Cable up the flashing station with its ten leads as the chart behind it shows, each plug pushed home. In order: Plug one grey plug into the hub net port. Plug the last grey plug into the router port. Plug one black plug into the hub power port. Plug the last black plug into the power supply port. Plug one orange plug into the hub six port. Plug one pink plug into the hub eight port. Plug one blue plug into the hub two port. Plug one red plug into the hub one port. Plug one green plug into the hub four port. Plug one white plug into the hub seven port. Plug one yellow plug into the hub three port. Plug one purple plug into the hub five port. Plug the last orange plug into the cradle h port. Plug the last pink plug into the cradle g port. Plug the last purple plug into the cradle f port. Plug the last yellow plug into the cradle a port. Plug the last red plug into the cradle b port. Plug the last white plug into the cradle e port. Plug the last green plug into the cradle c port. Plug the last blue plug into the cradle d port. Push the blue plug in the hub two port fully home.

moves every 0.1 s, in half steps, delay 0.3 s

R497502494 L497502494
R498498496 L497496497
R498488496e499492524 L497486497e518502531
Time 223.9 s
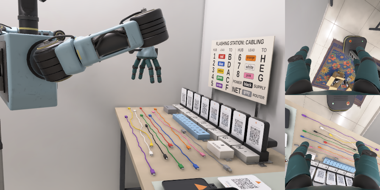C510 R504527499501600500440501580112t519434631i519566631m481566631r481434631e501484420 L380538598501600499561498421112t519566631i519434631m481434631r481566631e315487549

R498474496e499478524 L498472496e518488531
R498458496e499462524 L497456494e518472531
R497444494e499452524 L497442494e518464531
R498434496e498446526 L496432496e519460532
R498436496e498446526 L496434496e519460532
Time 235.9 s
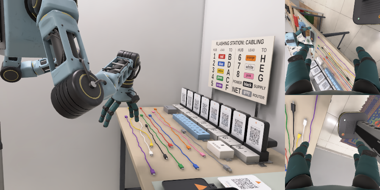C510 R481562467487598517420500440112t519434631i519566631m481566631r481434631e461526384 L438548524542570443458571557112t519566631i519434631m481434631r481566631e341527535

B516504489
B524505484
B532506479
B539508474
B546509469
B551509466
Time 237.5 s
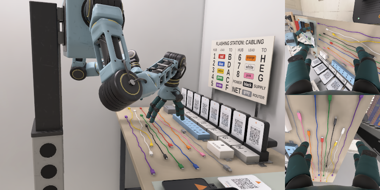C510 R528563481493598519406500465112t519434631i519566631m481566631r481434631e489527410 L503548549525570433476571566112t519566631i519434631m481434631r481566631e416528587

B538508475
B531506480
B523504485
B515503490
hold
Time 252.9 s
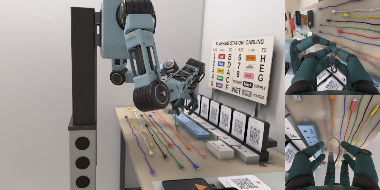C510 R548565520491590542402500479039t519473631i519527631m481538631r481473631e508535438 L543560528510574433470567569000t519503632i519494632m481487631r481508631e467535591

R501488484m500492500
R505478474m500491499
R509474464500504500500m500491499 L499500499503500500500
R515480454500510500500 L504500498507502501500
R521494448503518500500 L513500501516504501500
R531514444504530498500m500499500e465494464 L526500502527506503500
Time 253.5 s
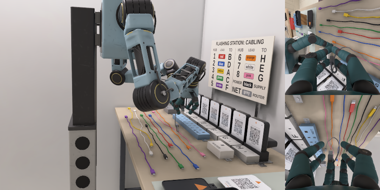C510 R549563517491590542402500479039t519473631i519527631m481531632r481473631e508534437 L543560528511574433470566568000t519503632i519494632m481487631r481508631e467535591

R538530442507538498500e452496466 L535500503538506503500
R543540439507544498500e448496471 L540500504544508503500
R543544439507548498500 L543502504547508503500
R543544439507548498500 L544500506548508504500
R542542443507546498500 L544500506548508504500
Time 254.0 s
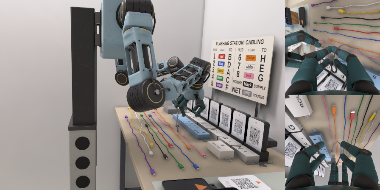C510 R554564507498589545400500496039t519473631i519527631m481527631r481473631e504533430 L547560528507583445472555579000t519503632i519494632m481487631r481508631e475535591

R535534454504538498500 L544500506548508504500
R524526465504528498500 L541502506547508503500
R513514480 L541506506547508503500
L540518507542506501500
L537542507534504502500
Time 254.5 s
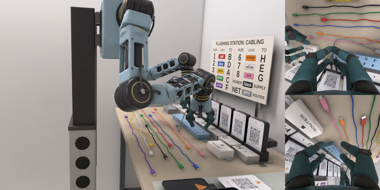C510 R563572496513587548403500526039t519473631i519527631m481527631r481473631e494532426 L556561530502597475476525594000t519503632i519494632m481487631r481508631e493532586

L533566509521504501500
L529580508511502500500
L524580509
L521564506
L517546505
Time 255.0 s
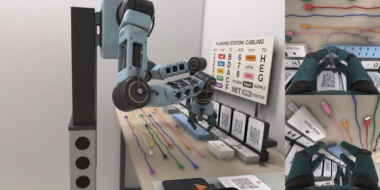C510 R565573494516586548405500531039t519473631i519527631m481527631r481473631e493532425 L564569531499600499479501598000t519503632i519494632m481487631r481508631e506527580

L511528502
L507516501
hold
hold
hold
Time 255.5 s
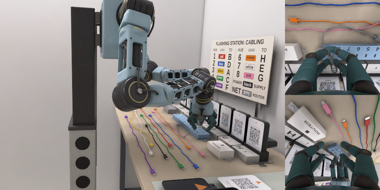C510 R565573494516587548405500531039t519473631i519527631m481527631r481473631e493532425 L568580532500600500480500598000t519503632i519494632m481487631r481508631e507526578

hold
L500500500
L500502500
L504502498499500499500
L506504497
L508504497497500497500
L508506497
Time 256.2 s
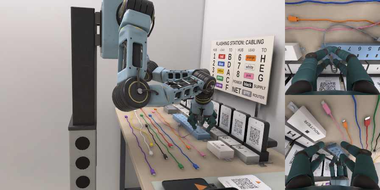C510 R565573494516587548405500531039t519473631i519527631m481527631r481473631e493532425 L569581532500600500480500598000t519503632i519494632m481487631r481508631e507526578

L508506497
L508506497
L506506497499498499500
L504506498
L501508499
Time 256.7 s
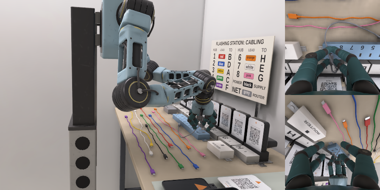C510 R565573494516587548405500531039t519473631i519527631m481527631r481473631e493532425 L571582531501600499480501598000t519503632i519494632m481487631r481508631e508526577

L500508500499500499500
L499510501
L499508501
L497508503
L497506500
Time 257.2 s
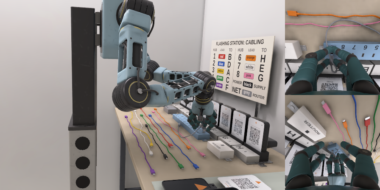C510 R565573494516587548405500531039t519473631i519527631m481527631r481473631e493532425 L572584531501600498479502598000t519503632i519494632m481487631r481508631e509525576

hold
hold
hold
hold
L499502501
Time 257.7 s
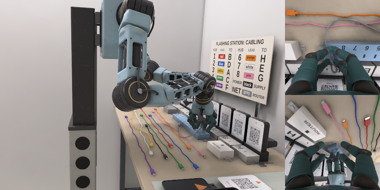C510 R565573494516587548405500531039t519473631i519527631m481527631r481473631e493532425 L572585531502600498479503598000t519503632i519494632m481487631r481508631e508526576

L499506501
L499510501
L499512501
L497514500
R499500501 L499516501
L497516500
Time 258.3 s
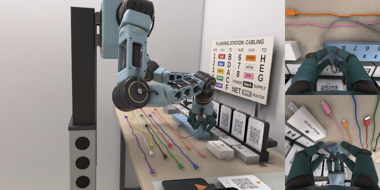C510 R565573494516586548405500531039t519473631i519527631m481527631r481473631e493532425 L572586531502600498479503598000t519503632i519494632m481487631r481508631e508526576

L497518500
L497520500
L499522501501500501500
L499518501
hold
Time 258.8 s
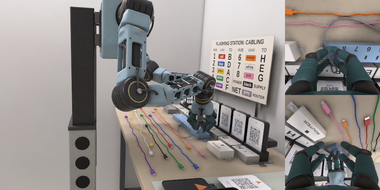C510 R564573494516586548405500531039t519473631i519527631m481527631r481473631e493532425 L572587531502600498479503598000t519503632i519494632m481487630r481508631e508526575

hold
hold
R499496501500506506500 L499508501i500540467m500538474r500462471
R496490502502510513500 L499502501t500482488i500529479m500528484r500473482
R492480503505518521500e499508518 L499502501t500506497i500502494m500506496r500498496
